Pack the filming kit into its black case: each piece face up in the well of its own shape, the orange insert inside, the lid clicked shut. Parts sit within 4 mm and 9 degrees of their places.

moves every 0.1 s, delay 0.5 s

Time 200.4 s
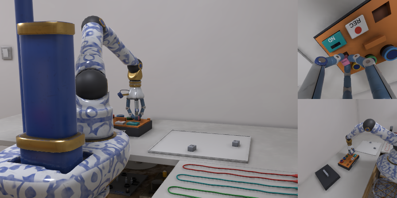C509 R485582636501600501484499599015t500482646i508505646m483510646e445478577

hold
hold
hold
Rt500506497i496498498m506495497
R500501500t500505498i497498498m505496498
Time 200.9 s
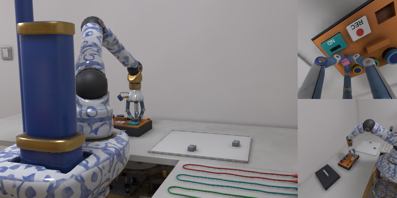C509 R485584635501600502483498599015t500483646i508505646m483510646e445479577

Rt500501499i499499499m502499499
Rt500499500i501500500m499500500
Rt500498500m499501500
Rt500498500i502501500m498501500
Rt500497500i503501500m498501500
Rt500495500i507504500m495503500
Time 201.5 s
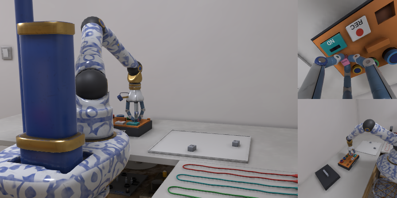C509 R485584635501600502483498599015t500483646i508505646m483510646e445479577

Rt500496500i510506500m496502500
Rm499501500
Ri506504501m501499500
hold
hold
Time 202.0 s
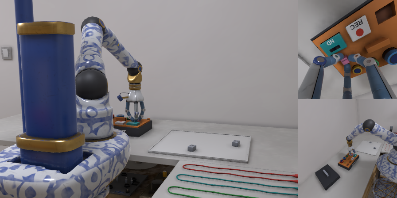C509 R485584635501600502483498599021t500479646i511506646m481511647e445479577

R502492499
R505485496t500498500i503501500m498501500
R518483488500498500500
R533485480500496500500t500498500i502501500
R541488475500495500500
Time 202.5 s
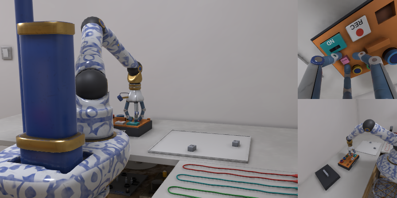C509 R485584635501600502483498599032t500476646i520512647m479512647e445479577

R543492473500496500500e521492493
R544495472499496500500e522495495
R545496472499495500500e525497495
R545498472500495500500e526498495
R545499472500495500500
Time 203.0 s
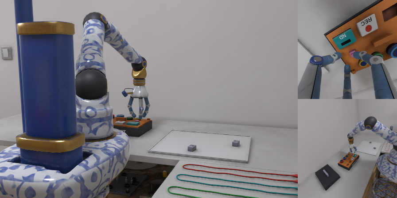C509 R495577629501600502479498598036t500474646i523513647m477513647e451473573

R545500473500496500500
R545500473499496500500
R545501472499495499500
R545502472500495499500e527506496
R545502472500496500500e528509496
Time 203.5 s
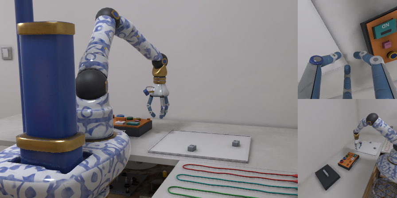C509 R517575616500600502472498596036t500474646i523513647m477513647e462471571

R545503472500496500500e530510494
R545504472500495500500e531511492
R545505472500495499500e532513492
R544506472500496499500e532515491
R545506472500496499500e533517489
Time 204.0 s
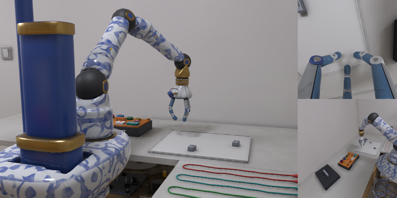C509 R544576599500600501463499593036t500474646i523513647m477513647e481474568

R544507472501496500500e533520488
R544509472501496500500e534523486
R542512474500496499500
R538514477500496499500
R527515483
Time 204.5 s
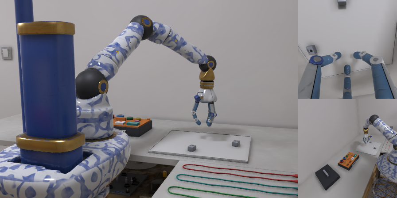C509 R568578584500600500455500589036t500474646i523513647m477513647e499482563

R515514490501499499500
R506508497
R502502500500499499500
hold
hold
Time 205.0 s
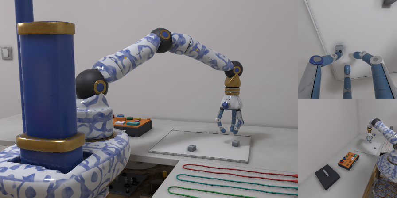C509 R590585571499600500448500585036t500474646i523513647m477513647e516496556

hold
R499507499
R498513499500499500500
R498514499
R499511500
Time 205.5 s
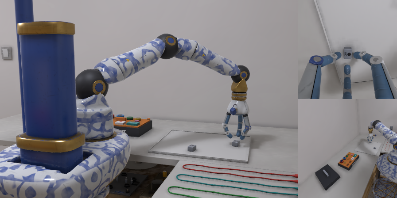C509 R593587569500600500447500585036t500474646i523513647m477513647e518497556

hold
hold
Rt500502500i497498500m503499500
R500500500t500505500i495497500m505498500
hold
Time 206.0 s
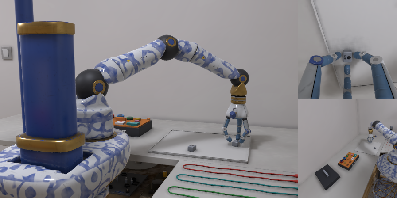C509 R592592569500600500446500584036t500474646i523513647m477513647e518499556

Rt500505500i495497500m504497500
Rt500501500i499499500m501499500
Rt500503499i495497498m505497498
R500499500t500504498i493496496m506496497
R499492500t500506498i492495497m507496497
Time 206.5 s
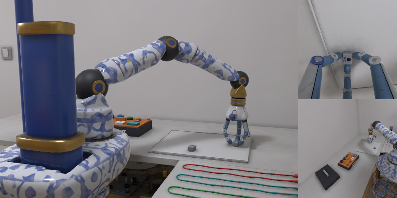C509 R592593569500600500446500584029t500477646i519511647m481512647e518499556

R495484502500501500500
R481478509500505500500t500506498i495496498
R466476517499509500500i495495497
R456480521499512500500t500507498e463469519
R452484522499513501500e460473518
R450488524499514501500i495494497e460475515
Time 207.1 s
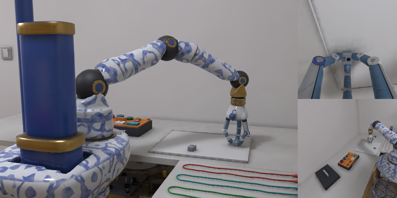C509 R592591569500600500446500584024t500478647i517510646m483510646e517497556

R451490523499514501500e461478512
R450491524500514501500e461480511
R450492524500513500500
R450493523499513500500
R450494523499514501500
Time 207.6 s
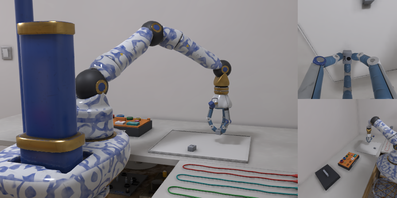C509 R574581577501600500461500592022t500480647i516510646m485509646e502484562

R450495524499514501500
R450496523499513501500e463493504
R450497523500513501500e463495503
R450497523500514500500t500505497i494494497m502498499
R451497522499514500500
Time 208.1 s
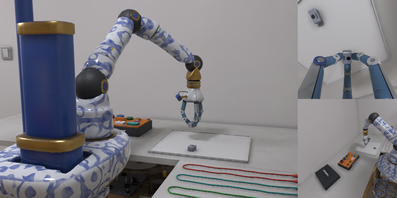C509 R545577591502600500489500599022t500480647i517510646m485509646e476471567

R451498524500514500500
R451498524500514500500
R450499523500513501500e467502501
R451500523500513501500
R450500523500514500500
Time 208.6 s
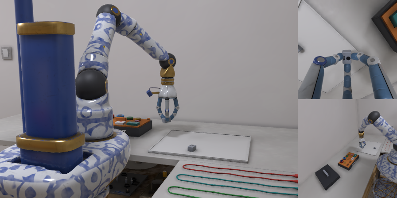C509 R517575603502600500515499599021t500480646i517509646m485509646e456468567

R451500523500514500500
R451501524500514500500e470510501
R451503523500514500500e470512501
R450503523500514500500e471513501
R451504523501514500500m503500499e473514502
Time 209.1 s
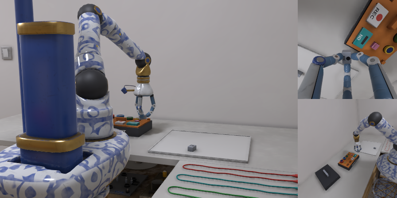C509 R493574615501600500537499593021t500480646i517509646m485508646e442468567

R452506523501513500500e475516502
R453508523501513500500e477518503
R457510521501512500500e480520505
R468512515500509501500
R482511509500505501500
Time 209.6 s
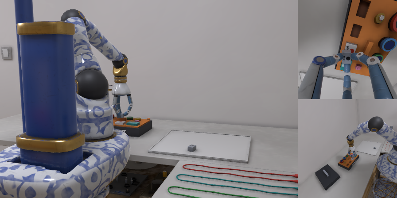C509 R463575629502600500562499578021t500480646i517509646m485508645e423475567

R493506504501502501500
Rt500503499i496496498m499500500
R500500499
hold
Rt500505498i495494497
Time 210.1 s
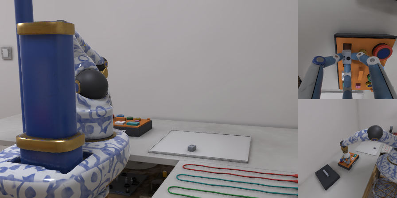C509 R441580639502600500577499564021t500480646i517509646m485509645e414485570

Rt500504499i496495498m502498499
hold
hold
R502501498502499499500m501500500
R503503496503498499500t500505498
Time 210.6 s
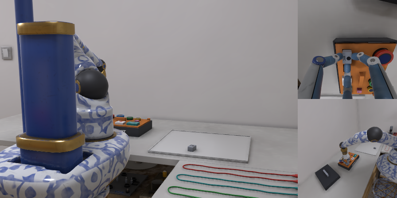C509 R440581639501600501577499563023t500479646i517510647m484509646e413485570

R501503497
R500504499
R500505500
R500504500
R500503500
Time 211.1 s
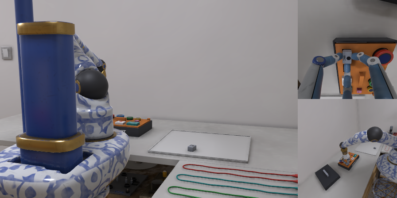C509 R441582639502600502577497564023t500479647i517510647m484509646e413484569

Rt500505498i494494497m502498499
Rt500506498i494493497m503498499
R501500500i493493496m503498498
hold
hold
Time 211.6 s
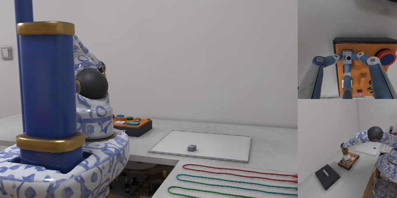C509 R440584638502600503576496565023t500479646i518510647m485509646e413484569

R501498500m502499499
R501497500
R500498500
R499499501t500504499i496495498m500500501
R498500501
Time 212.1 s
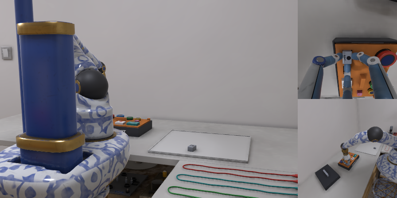C509 R440584638502600503576496564022t500479646i518510647m485508645e413484569

R499501500t500505498
R500502500
hold
R500501500
hold
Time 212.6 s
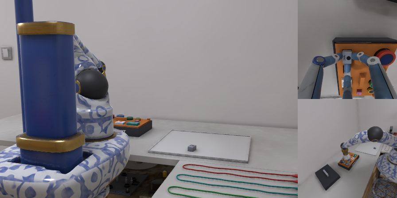C509 R440584639502600503576496564023t500478647i518510647m485509646e413484569

hold
hold
hold
Rt500502499i498497499
Rt500500501i499500500
Rt500499500i501500500m499501500
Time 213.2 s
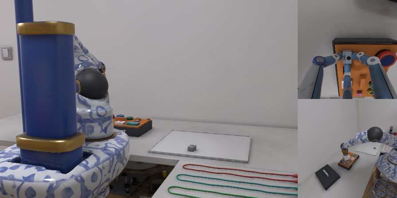C509 R440584639502600503576496565023t500479647i518510647m485509646e413485569

Rt500499500i502501500m498501500
Rt500498499m497502500
Rt500497499i503501499m497502500
Rt500497500m497502500
Rt500499500i502501500m497502500
Rm497501500
Rm498501500
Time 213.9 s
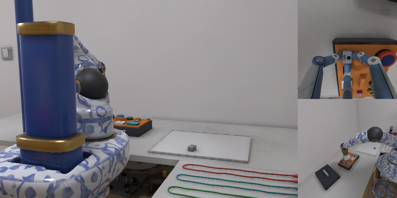C509 R440584639502600503576496565027t500477647i519511647m483510646e413484569

hold
hold
R502492498
R506484495500499500500t500499500i501501499m498501500
R519482484500498500500
R532485473500497500500i501501500e511478488
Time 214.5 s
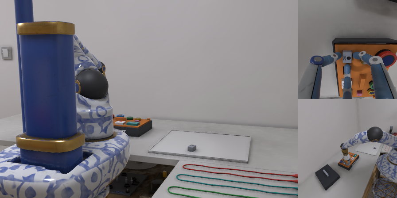C509 R440584639502600503576496565033t500475646i522512647m479512646e413484569

R539489467499497501500t500499500e515477488
R541492465499496500500e518479490
R543495464499496500500e520480490
R543496463499496500500e522483492
R543497464499497500500
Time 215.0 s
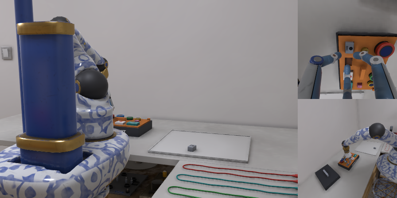C509 R446578634502600504575496566036t500474646i522513646m477513646e415480566

R544498464499497500500
R543500464499496500500
R542501464499496500500
R542501464499497499500e523494499
R543501465499497499500
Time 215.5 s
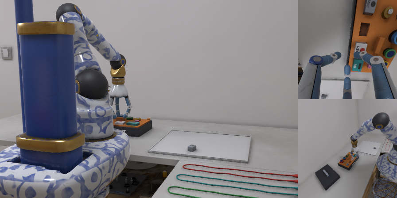C509 R471575613501600503570497571037t500473646i523513647m477513646e428466560

R543502465499496500500
R542503465499496500500
R542503465499497500500
R541504465499497500500e529503504
R543506464499496500500e530505505
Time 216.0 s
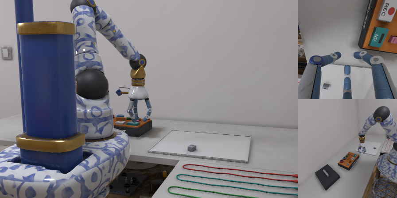C509 R495576594501600503565498576037t500473646i523513647m477513646e443461558

R543507465499496499500
R543507465499497499500
R542509466500497500500
R540512467500497500500
R536514469500497500500
